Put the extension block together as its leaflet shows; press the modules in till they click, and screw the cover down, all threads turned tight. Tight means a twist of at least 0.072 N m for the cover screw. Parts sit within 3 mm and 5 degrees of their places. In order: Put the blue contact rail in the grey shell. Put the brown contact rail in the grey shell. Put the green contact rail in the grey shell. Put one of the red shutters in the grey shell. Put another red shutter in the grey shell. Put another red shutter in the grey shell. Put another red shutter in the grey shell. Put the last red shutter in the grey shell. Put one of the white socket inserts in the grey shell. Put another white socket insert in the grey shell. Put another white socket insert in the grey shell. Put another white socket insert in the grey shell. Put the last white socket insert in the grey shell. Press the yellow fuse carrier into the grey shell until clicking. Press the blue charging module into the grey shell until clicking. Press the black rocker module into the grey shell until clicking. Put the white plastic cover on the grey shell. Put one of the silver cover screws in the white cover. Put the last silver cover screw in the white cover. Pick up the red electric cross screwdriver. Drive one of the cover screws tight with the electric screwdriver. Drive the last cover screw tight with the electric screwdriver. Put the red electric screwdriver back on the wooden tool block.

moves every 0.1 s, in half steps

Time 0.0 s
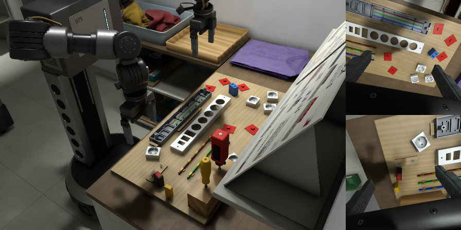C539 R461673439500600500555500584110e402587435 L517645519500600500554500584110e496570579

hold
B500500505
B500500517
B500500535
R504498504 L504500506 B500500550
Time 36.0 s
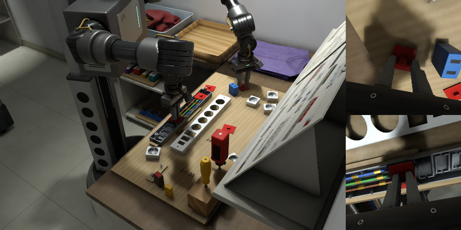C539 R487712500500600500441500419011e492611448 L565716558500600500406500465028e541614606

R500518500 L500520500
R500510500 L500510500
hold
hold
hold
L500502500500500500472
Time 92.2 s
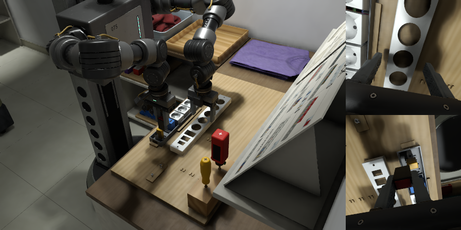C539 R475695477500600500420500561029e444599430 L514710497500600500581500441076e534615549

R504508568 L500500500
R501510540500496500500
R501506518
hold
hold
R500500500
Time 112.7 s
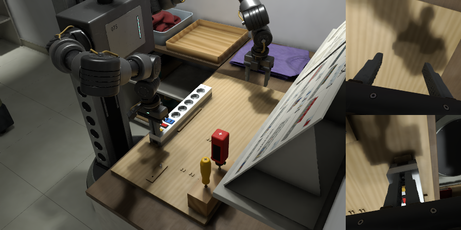C539 R468707474503600499419503559008e443609425 L574699536500600500581500441072e553605589

R500498500500500500508
hold
hold
R500492500
R500480500
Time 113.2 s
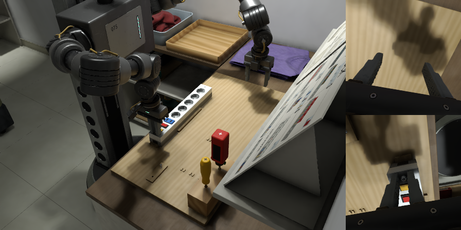C539 R468706474503600499419503559016e443608425 L574699536500600500581500441072e553605589

R498472496
R496474488
R493482466500502502506
R488492436500504502500
R483498405500508502500e414504457
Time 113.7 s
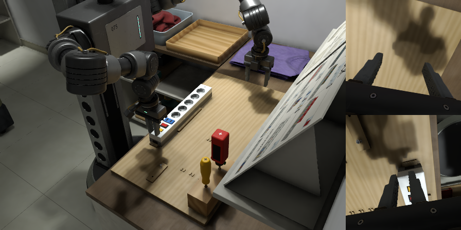C539 R467701465503600499420502560022e436605422 L574699536500600500581500441072e553605589

R478502387500508502500e402506456
R478512381500508504500
R478532387502508504500
R483544405
R487546429500504502500
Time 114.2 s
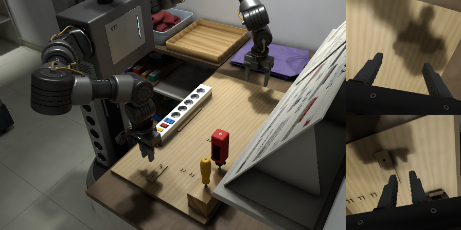C539 R462707440500600501424500565022e415611413 L574699536500600500581500441072e553604589

R494534458498502500500
R497518482
hold
hold
hold
B500500501
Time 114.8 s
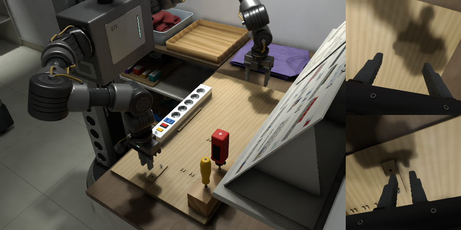C539 R461710436500600500424500565022e413614412 L574699536500600500581500441072e553604589

B500500511
B500500525
L502500504 B500500535
R504498504 B500500530
B500500515
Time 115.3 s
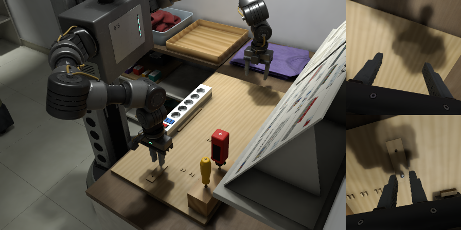C539 R472710441500600500419500559022e425614412 L576699549500600500586500448072e550604600

R498502498 L498498496
L496498494
hold
hold
hold
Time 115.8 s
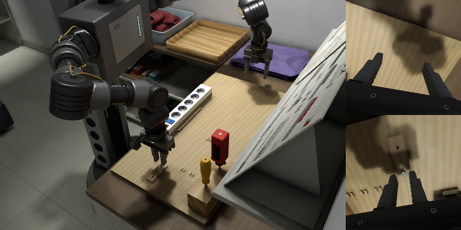C539 R473711441500600500419500559022e426614412 L576699549500600500586500449072e550605601

hold
hold
hold
hold
hold
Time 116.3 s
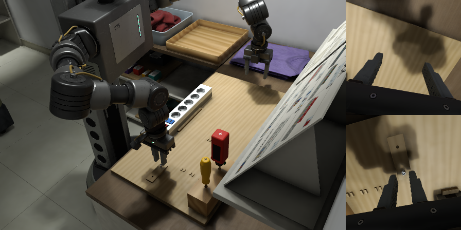C539 R473711441500600500419500559022e426614412 L576699549500600500586500449072e550605601

R500506502
R500512500
R500520500
R500524500
R500522502
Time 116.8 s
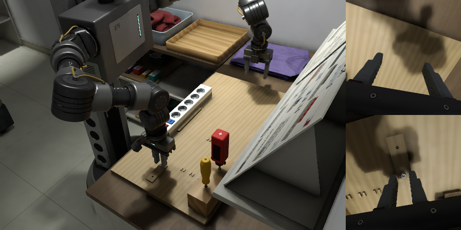C539 R473714441500600500419500559022e427616412 L576699549500600500586500449072e550605601

R500516502
hold
hold
hold
R500500500500500500478
R500502500
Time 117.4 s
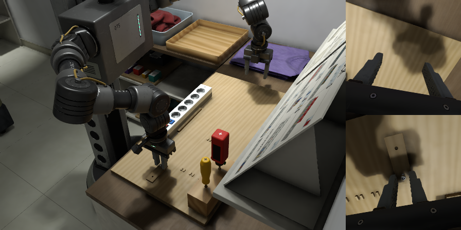C539 R473716441500600500419500559022e428618412 L576699550500600500586500449072e550605601

hold
hold
hold
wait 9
R498492500
R498478500
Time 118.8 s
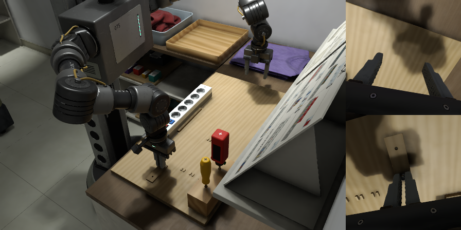C539 R473715441500600500419500559008e428618412 L576699549500600500586500449072e550605601

R504452508
R511424520
R522420547e527442521
R535438575e559446534
R544464600
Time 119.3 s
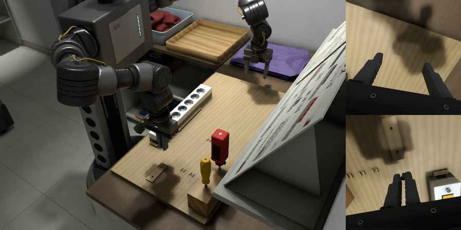C539 R477700451501600500419501559008e432608416 L576698550501600500586499449072e550605601

R552484612
R552496616
R552502616
R554500616e603494578
R554500616e599490588
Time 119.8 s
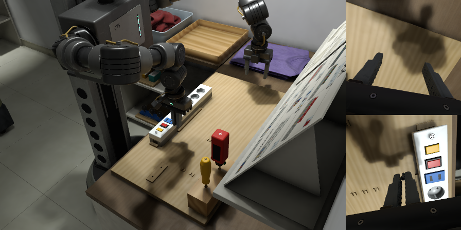C539 R490699478500600499419500559008e457605431 L576699549501600500586500449072e550605601

R554498618e593494591
R552500618e585502593
R552500616e578506599
R552500614e570506601
R552500614e564508604
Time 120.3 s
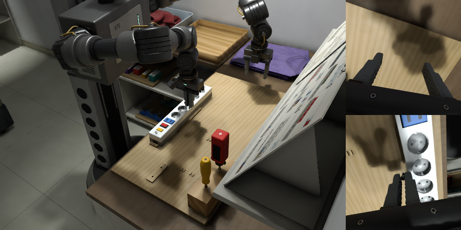C539 R501699503500600499419500559008e477604454 L576699549500600500586500449072e550605601

R552500616e556506606
R552500616
R552498614
R552500614
R550500610
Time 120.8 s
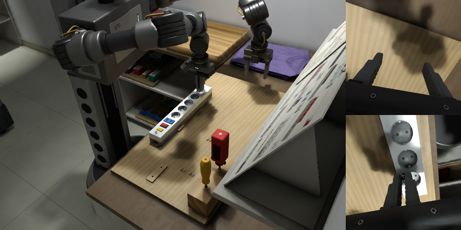C539 R515699534500600500419500559008e488607481 L576699550500600500586500449072e550605601

R541504592
R530510567
R517512539
R507508516
hold
